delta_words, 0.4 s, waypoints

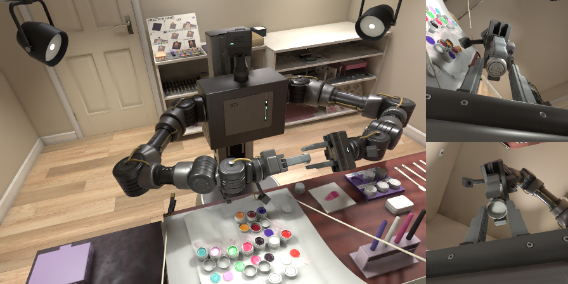R 214 471 570, 97 0 24, -17 71 69, 31. L 234 471 575, -97 -3 -22, -14 -71 69, 41. Base. Camera 623, -5 57 82, 100 8 0

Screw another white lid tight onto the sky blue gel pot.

R right 0 close 4 L right 0 tipaway 0 close 40 B500500500
